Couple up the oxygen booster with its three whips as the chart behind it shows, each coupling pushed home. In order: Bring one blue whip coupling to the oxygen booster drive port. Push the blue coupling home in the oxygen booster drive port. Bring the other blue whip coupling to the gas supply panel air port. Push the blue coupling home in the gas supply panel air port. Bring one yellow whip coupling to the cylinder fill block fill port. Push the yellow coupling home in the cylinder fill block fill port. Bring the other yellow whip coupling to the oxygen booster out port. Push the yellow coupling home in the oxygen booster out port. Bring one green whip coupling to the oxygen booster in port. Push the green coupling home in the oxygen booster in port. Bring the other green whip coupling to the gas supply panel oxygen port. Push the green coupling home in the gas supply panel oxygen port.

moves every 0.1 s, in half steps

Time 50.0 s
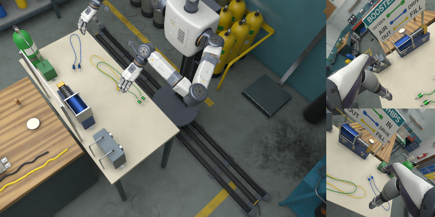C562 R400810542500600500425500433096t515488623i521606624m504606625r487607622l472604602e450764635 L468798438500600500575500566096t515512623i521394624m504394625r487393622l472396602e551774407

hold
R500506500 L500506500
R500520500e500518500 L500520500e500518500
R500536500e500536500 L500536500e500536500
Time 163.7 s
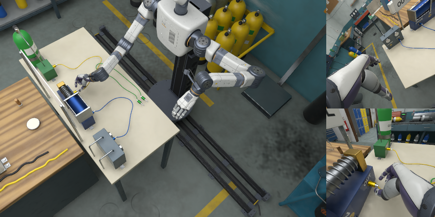C562 R377874473454577455430500571015t515526624i515568625m506544575r490541566l478539560e449855550 L540815410500600500575500567096t515512623i521394624m504394625r487393622l472396602e635787448

R511462512500484500500
R508472509500486500500
R505484505500490500500
hold
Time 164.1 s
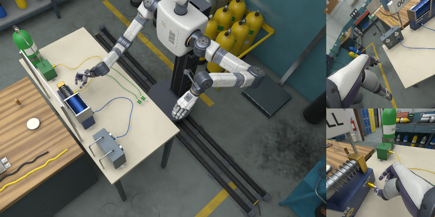C562 R379869474459577451424500564015t515526624i515568625m506544575r490541566l478539560e446857556 L540815410500600500575500567096t515512623i521394624m504394625r487393622l472396602e635788448

hold
hold
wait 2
B500506500
B501517500
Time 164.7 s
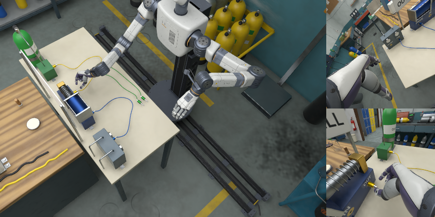C562 R380869474459577451424500564015t515526624i515568625m506544575r490541566l478539560e447857556 L540814409500600500575500567096t515512623i521394624m504394625r487393622l472396602e636788447

B501529500
B500539499
B500549499
B500556499
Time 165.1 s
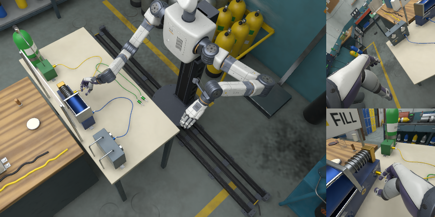C562 R392869459459577451424500565015t515526624i515568625m506544575r490541566l478539560e458857544 L552815395500600500575500566096t515512623i521394624m504394625r487393622l472396602e646788435

B500561500
B500563500
B500563499
B501562499
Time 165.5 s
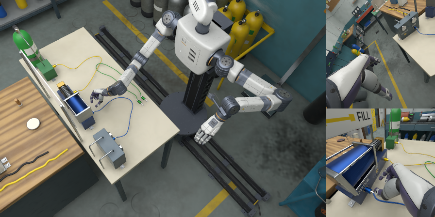C562 R411869438458577451424500565015t515526624i515568625m506544575r490541566l478539560e476857523 L571815373500600500575500566096t515512623i521394624m504394625r487393622l472396602e664788414

B501557499
B499552499
B499544500
B501535500
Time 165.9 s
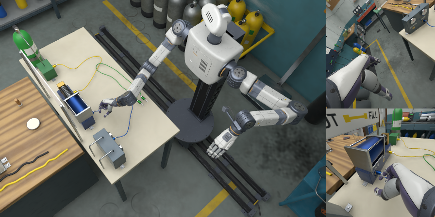C562 R425869422458577451424500565015t515526624i515568625m506544575r490541566l478539560e491857506 L586815357500600500575500566096t515512623i521394624m504394625r487393622l472396602e680788396

B501523500
B499511500
hold
hold
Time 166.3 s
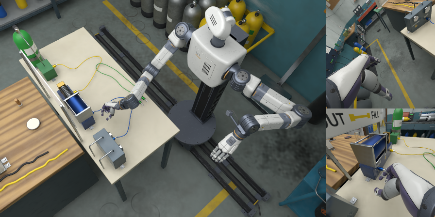C562 R428869419458577451424500565015t515526624i515568625m506544575r490541566l478539560e496857501 L588815354500600500575500566096t515512623i521394624m504394625r487393622l472396602e684788391

hold
hold
hold
hold
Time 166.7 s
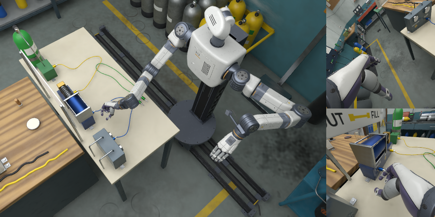C562 R428869419458577451424500565015t515526624i515568625m506544575r490541566l478539560e495857501 L588815354500600500575500566096t515512623i521394624m504394625r487393622l472396602e684788391

hold
hold
hold
hold
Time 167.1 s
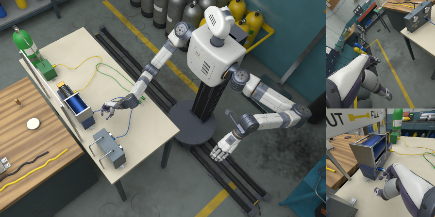C562 R428869419458577451424500565015t515526624i515568625m506544575r490541566l478539560e496857501 L588815354500600500575500566096t515512623i521394624m504394625r487393622l472396602e684788391

R503500503500496500500
R507500510500492500500e488502528
R511502520500484500500
R515502527500478500500
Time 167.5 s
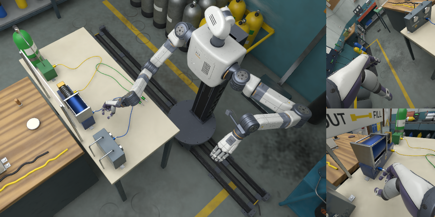C562 R430869422463577448418500558015t515526624i515568625m506544575r490541566l478539560e494857506 L588815354500600500575500566096t515512623i521394624m504394625r487393622l472396602e684788391

R521502535500470500500
R525502538500466500500
R528502541500464500500
R528502541500464500500
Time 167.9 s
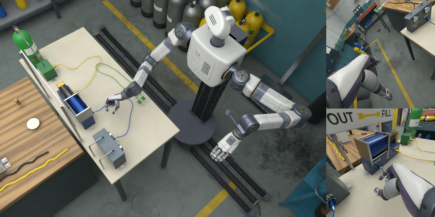C562 R436870430477577440407499535015t515526624i515568625m506544575r490541566l478539560e494861523 L588815354500600500575500566096t515512623i521394624m504394625r487393622l472396602e684788391

R526502540500464500500e489492590
R527502539499464498500
R527502539499462498500
R527502539500462500500
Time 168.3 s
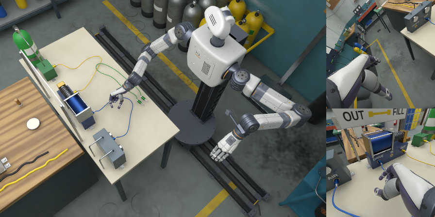C562 R443870438495577436400500508015t515526624i515568625m506544575r490541566l478539560e492858543 L588815354500600500575500566096t515512623i521394624m504394625r487393622l472396602e684787391

R527502539500464500500
R527504539500464500500
R527502539500464500500
R527502539498464499500
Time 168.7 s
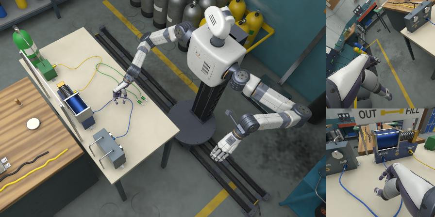C562 R449871446509577437401499485015t515526624i515568625m506544575r490541566l478539560e490851560 L588815354500600500575500566096t515512623i521394624m504394625r487393622l472396602e684787391

R527502537499464498500
R527502537501462498500e478428564
R527502537500462500500e476422558
R525502538500464500500
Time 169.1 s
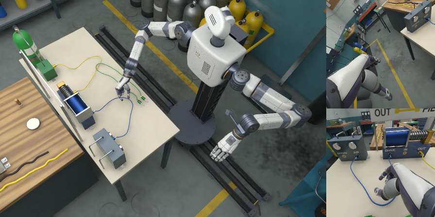C562 R456871455529577443411500455015t515526624i515568625m506544575r490541566l478539560e486836574 L588815354500600500575500566096t515512623i521394624m504394625r487393622l472396602e684787391

R527504537501464498500
R525508536501464498500
R523514536500466500500
R522518533498468499500
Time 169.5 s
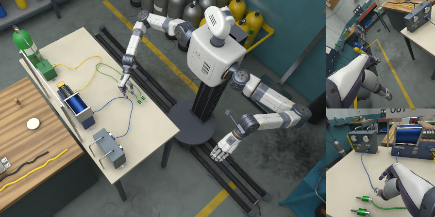C562 R462874464543577453426500433015t515526624i515568625m506544575r490541566l478539560e482822581 L588815354500600500575500566096t515512623i521394624m504394625r487393622l472396602e684788391

R520522526498472499500
R517522521500476500500
R515516514500484500500
R508510508500490500500
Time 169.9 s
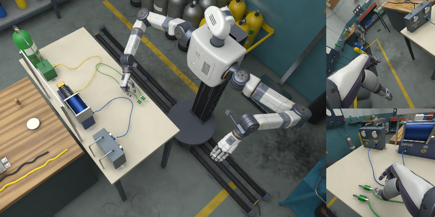C562 R466878468549577459436500423015t515526624i515568625m506544575r490541566l478539560e483820582 L588815354500600500575500566096t515512623i521394624m504394625r487393622l472396602e684788391

R503504505
R501502502
hold
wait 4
R502502501
